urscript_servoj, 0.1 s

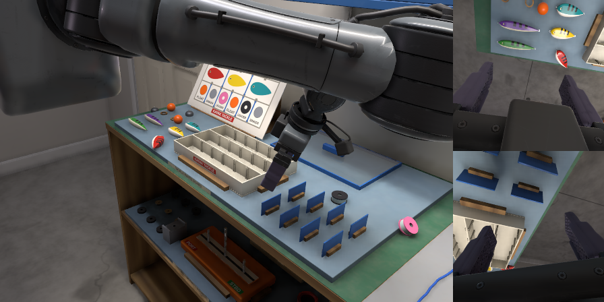R joints 72 68 -82 124 -70 5 26, 355 -230 128, -7 38 -92, -89 -45 -11, 94. L joints -22 126 24 124 -68 26 143, 389 367 289, 0 0 -100, 0 -100 0, 94. Torso joints 563. Base. Camera -153 -692 510, 56 70 -45, 78 -62 1
servoj([1.2483, 1.1936, -1.4357, 2.1708, -1.2289, 0.0958, 0.4589]) # right
rq_move(0) # right
servoj([-0.3865, 2.2022, 0.4200, 2.1564, -1.1913, 0.4482, 2.4991]) # left
rq_move(0) # left
set_torso([0.563])
set_base([0.000, 0.000, 0.0000])

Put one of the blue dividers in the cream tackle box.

servoj([1.3625, 1.0953, -1.5814, 2.1823, -1.2264, 0.0417, 0.2844]) # right
servoj([-0.3946, 2.1985, 0.4174, 2.1585, -1.1848, 0.4382, 2.5008]) # left
set_torso([0.566])
set_base([0.000, 0.000, -0.0001])
